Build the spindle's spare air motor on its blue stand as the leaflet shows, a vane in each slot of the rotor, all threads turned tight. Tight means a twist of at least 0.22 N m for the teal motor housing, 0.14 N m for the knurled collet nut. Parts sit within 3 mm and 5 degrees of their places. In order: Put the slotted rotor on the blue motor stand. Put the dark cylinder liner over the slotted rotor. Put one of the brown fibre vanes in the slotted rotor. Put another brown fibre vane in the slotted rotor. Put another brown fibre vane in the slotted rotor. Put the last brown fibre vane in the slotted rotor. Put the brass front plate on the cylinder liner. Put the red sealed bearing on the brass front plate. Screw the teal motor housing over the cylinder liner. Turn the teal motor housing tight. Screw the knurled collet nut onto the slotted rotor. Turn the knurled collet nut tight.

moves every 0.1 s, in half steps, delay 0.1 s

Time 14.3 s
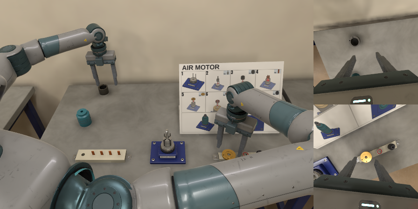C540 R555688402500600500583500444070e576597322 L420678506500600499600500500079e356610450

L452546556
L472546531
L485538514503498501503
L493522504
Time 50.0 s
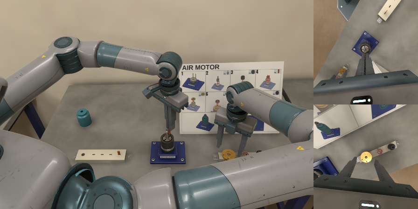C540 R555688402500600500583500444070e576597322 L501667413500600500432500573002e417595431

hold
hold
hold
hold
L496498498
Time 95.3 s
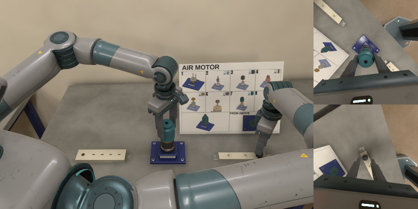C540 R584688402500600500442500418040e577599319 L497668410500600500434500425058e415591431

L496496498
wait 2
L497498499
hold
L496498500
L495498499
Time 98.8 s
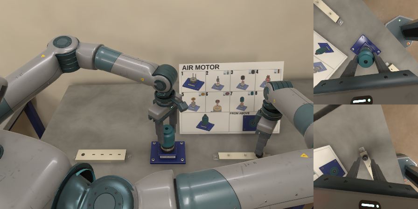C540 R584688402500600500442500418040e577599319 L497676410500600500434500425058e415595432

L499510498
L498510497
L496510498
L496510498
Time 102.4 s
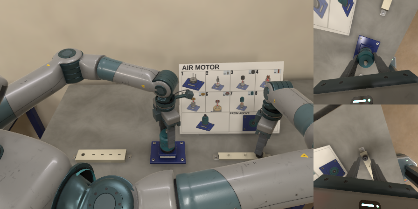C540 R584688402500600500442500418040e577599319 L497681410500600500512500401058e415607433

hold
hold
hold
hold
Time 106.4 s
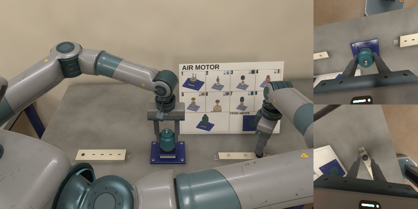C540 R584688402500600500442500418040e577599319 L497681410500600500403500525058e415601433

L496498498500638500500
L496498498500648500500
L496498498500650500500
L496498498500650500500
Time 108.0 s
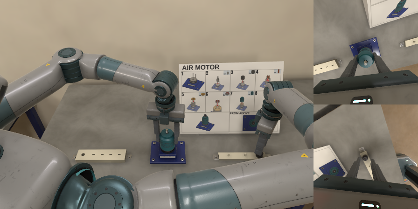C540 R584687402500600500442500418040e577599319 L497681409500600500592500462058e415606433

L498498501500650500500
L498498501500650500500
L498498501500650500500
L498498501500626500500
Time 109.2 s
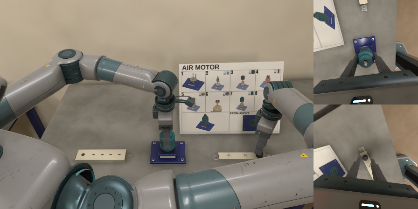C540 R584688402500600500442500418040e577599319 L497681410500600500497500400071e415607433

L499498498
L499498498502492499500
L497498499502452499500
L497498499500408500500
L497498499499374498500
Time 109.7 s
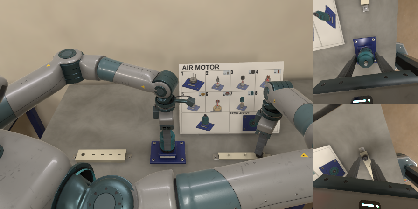C540 R584688402500600500442500418040e577599319 L497681410500600501510501401071e415607433

L497498499499358498500
L496498498500352500500
L496498498500350500500
L498498497500352500500
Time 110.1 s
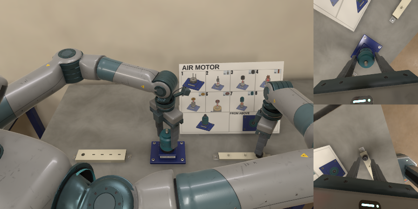C540 R584688402500600500442500418040e577599319 L497681410500600500578500437071e415607433

L499498498499352498500
L499498498499352498500
L497498499499350498500
L497498499500350500500
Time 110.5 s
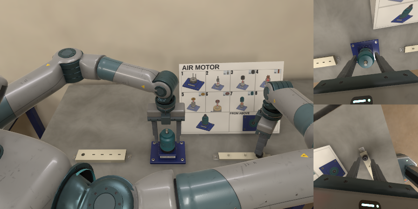C540 R584688402500600500442500418040e577599319 L497681410500600500599500517071e415606433

L496498498500350500500
L496498498500352500500
L496498498502352499500
L497498499502352499500e505492497
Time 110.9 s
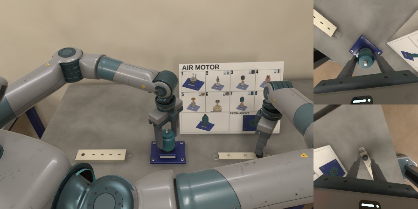C540 R584688402500600500442500418040e577599319 L497681410500600500553500585071e415605433

L497498499502350499500
L497498499499350498500
L497498499499352498500
L497498499499352498500
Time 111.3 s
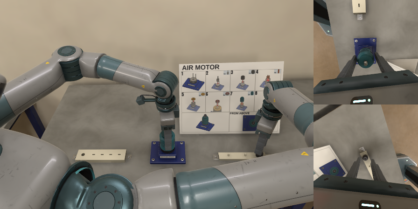C540 R584688402500600500442500418040e577598319 L497681410500600500461500592071e415604433

L497496499500352500500e504486495
L499496498500350500500
L499496498500358500500
L499496498500392500500
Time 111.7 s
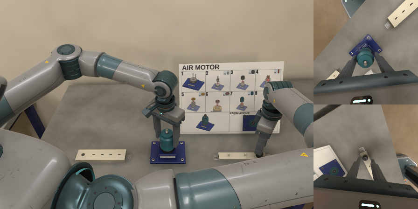C540 R584688402500600500442500418040e577600319 L497681410500600500409500542071e415602433

L496498498500432500460
L496498498500468500460
L496498498502488499460
L496498498502496499490
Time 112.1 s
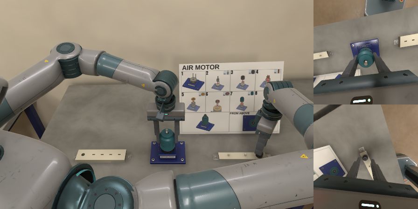C540 R584688402500600500442500418040e577599319 L497681410500600500400500504058e415601432

L496498498500508500490
L496498498500548500490
L496498498500594500500
L496500498500628500500
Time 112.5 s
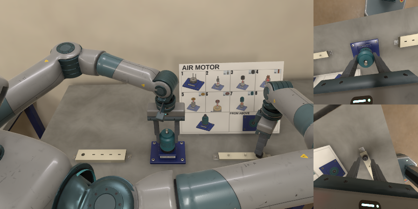C540 R584688402500600500442500418040e577599319 L497681410500600500401500516058e415601433

L496500498500644500500
L496500498500650500500
L496500498500652500500
L496500498500652500500
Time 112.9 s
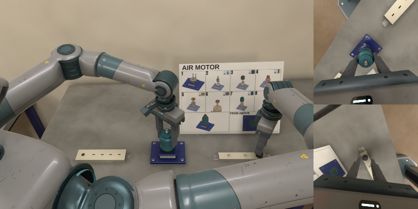C540 R584688402500600500442500418040e577599319 L497681410500600500443500582058e415603433

L495500499500652500500
L496500500500652500500
L496500500500652500500
L496500500500652500500
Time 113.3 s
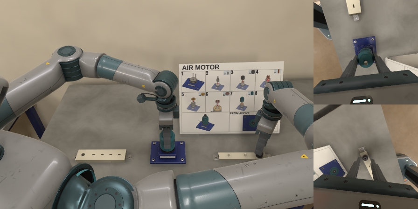C540 R584688402500600500442500418040e577599319 L497681410500600500524500597058e415605433

L496500500500650500500
L496500500500650500500
L496500500500650500500
L496500500500650500500
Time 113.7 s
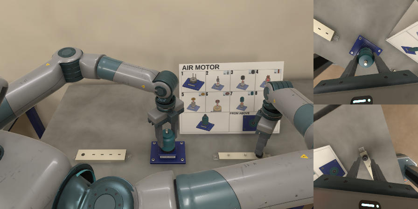C540 R584688402500600500442500418040e577599319 L497681409500600500589500545058e415606433

L496500500500650500500
L497500502500650500500
L497500502500652500500
L498500501500652500500
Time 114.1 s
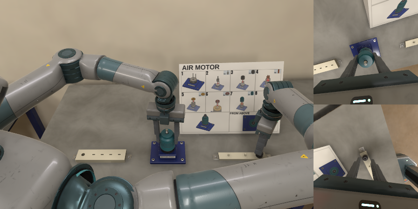C540 R584688402500600500442500418040e577599319 L497681409500600500593500462058e415607433

L498500501500650500500
L498500501502650499500
L498500501502642499500
L498498501500604500500
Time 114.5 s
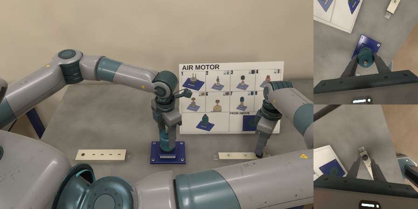C540 R584687402500600500442500418040e577599319 L497681409500600500532500405058e415608433

hold
hold
hold
hold
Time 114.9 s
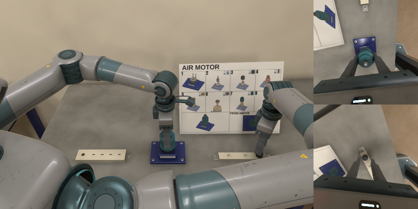C540 R584688402500600500442500418040e577600319 L497681410500600500498500400058e415608433

hold
L497498499502500499513
hold
hold
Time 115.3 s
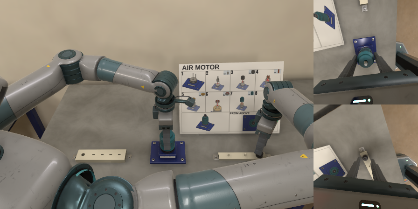C540 R584688402500600500442500418040e577599319 L497682410500600501497501400071e415608433

L497498499
L497498499500474500500
L497498499500430500500
L499498498500388500500
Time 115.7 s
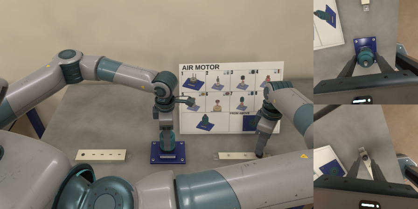C540 R584687402500600500442500418040e577599319 L497682410500600501511501401071e415608433

L499498498499364498500
L499498498499354498500
L496498498499352498500
L496498498500352500500
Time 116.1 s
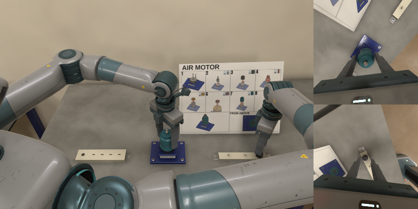C540 R584688402500600500442500418040e577599319 L497682410500600500578500438071e415607433

L496498498500352500500
L497498499500352500500e507494496
L497498499499352498500
L497498499499350498500
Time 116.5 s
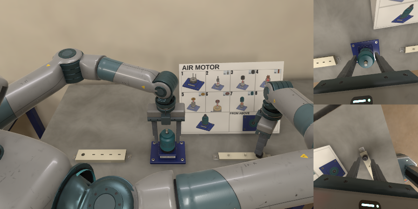C540 R584687402500600500442500418040e577599319 L497682410500600501599500517071e415606433

L496498498499350498500
L497498499500350500500
L499498498500352500500
L499498498502352499500
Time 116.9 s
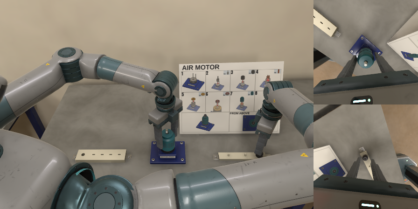C540 R584688402500600500442500418040e577599319 L497682410500600500552500585071e415606433

L496498498502352499500
L496498498502352499500
L497498499499352498500
L497498499499352498500
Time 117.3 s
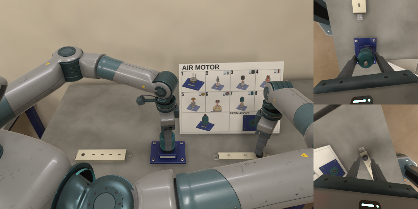C540 R584688402500600500442500418040e577599319 L497682410500600500471499596071e415605433

L497498499499350498500e507488496
L497496499500350500500
L499496498500352500500
L499498498500374500500
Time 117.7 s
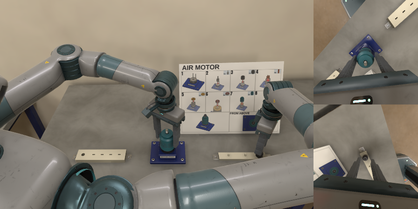C540 R584688402500600500442500418040e577599319 L497682410500600500409500542071e415602433

L496498498500412500500
L496498498500452500460
L496498498500480500460
L497498499502494499460
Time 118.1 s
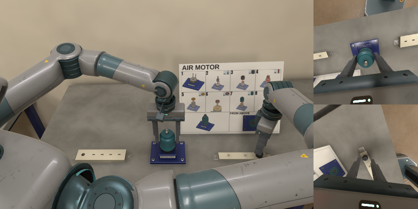C540 R584688402500600500442500418040e577599319 L497682410500600500400500504058e415601432

L497498499500498500490
L497498499500524500490
L497498499500568500490
L497498499500608500500
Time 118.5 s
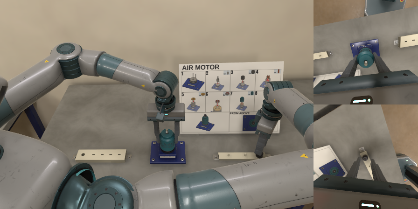C540 R584687402500600500442500418040e577599319 L497682410500600500401500516058e415602433

L497498499500632500500
L497498499500640500500
L497498499500642500500
L497498499500644500500
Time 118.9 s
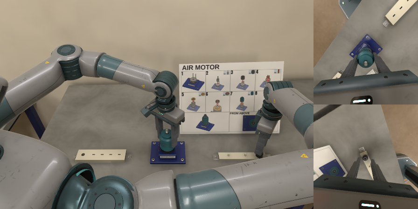C540 R584688402500600500442500418040e577599319 L497682410500600500448500586058e415603433

L497498499500644500500
L497498499500644500500
L496498500500644500500
L496498500500644500500
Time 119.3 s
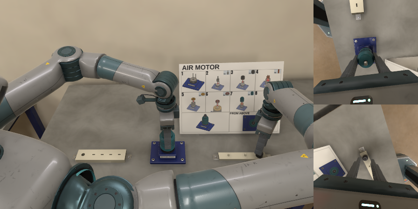C540 R584688402500600500442500418040e577599319 L497682410500600500517500599058e415605433

L496498500500644500500
L496498500502644499500
L496498500502644499500
L496498500500644500500
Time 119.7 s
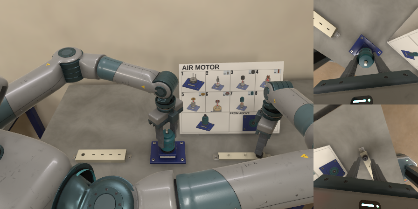C540 R584688402500600500442500418040e577599319 L497682409500600500584500555058e415606433

L496498500500644500500
L497498499502626499500
L497498499502594499500
L497498499502562499500
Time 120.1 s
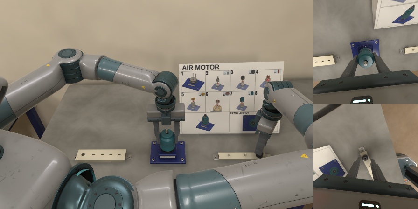C540 R584688402500600500442500418040e577599319 L497682409500600500599500486058e415607433

L497498499502544499500
L497498499502538499500
L497498499502536499500
L497498499500536500500
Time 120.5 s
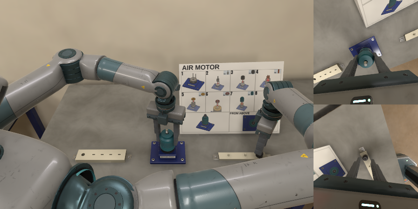C540 R584688402500600500442500418040e577599319 L497682409500600500592500460058e415607433

L497498499500536500500
L497498499502536499500
L497498499502538499500
L497498499500534500500
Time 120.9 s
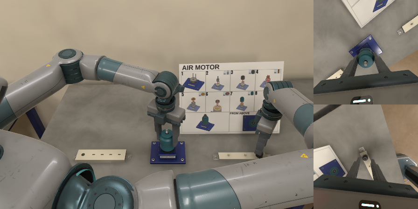C540 R584688402500600500442500418040e577599319 L497682409500600500583500445058e415607433

L497498499500526500500
L497498499502518499500
L497498499502516499500
L497498499500500500500
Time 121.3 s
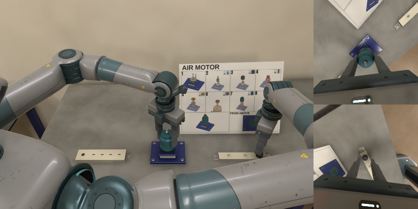C540 R584688402500600500442500418040e577599319 L497682409500600500576500435058e415607433

hold
hold
hold
hold
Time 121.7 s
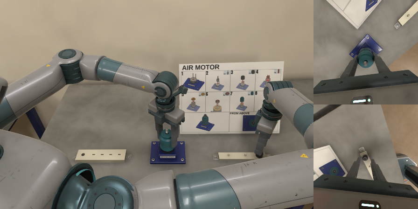C540 R584688402500600500442500418040e577599319 L497682409500600500576500436058e415607433

R500502500 L497498499500496500513
R502510499
R503522498
R503532498
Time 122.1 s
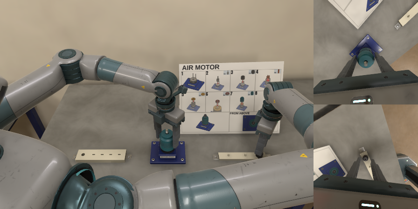C540 R585689402500600500442500418040e577600319 L497682410500600500577500437071e415607433

R503536498
R500536500 L498496497
R499528498 L498488497
R496518498 L496476498
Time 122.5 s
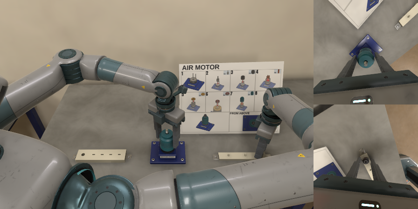C540 R585696402500600500442500418040e577602321 L497682409500600500578500437071e415607433

R497508499 L497454499
R496502498500500500460 L497434499
L497418499
L497410499
